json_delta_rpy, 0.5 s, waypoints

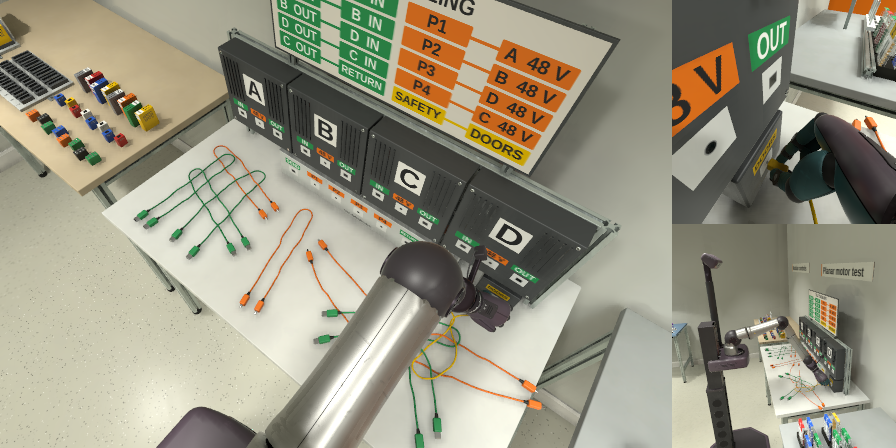R 713 -134 852, 52 4 -85, 8 -100 0, 1, tips 17 35 124, 16 57 126, 7 45 62, -10 43 56, -22 42 51. Base. Camera 158 -40 1760, 46 32 -83, 60 -80 3

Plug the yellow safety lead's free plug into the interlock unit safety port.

{"arm": {"position": {"x": 8.6, "y": 2.0, "z": 0.2}, "rotation": {"roll": 0.2, "pitch": -0.4, "yaw": 0.3}, "grip": 0.00, "thumb": {"thumb_x": 2.6, "thumb_y": 22.3, "thumb_z": -9.1}, "index": {"index_x": 4.5, "index_y": -22.7, "index_z": -10.6}, "middle": {"middle_x": 0.0, "middle_y": -0.5, "middle_z": 0.3}, "ring": {"ring_x": -0.4, "ring_y": -0.5, "ring_z": 0.2}, "little": {"little_x": 0.5, "little_y": -0.2, "little_z": 0.1}}, "base": {"forward": 0.1, "left": 0.0, "turn_left": 0.0}}
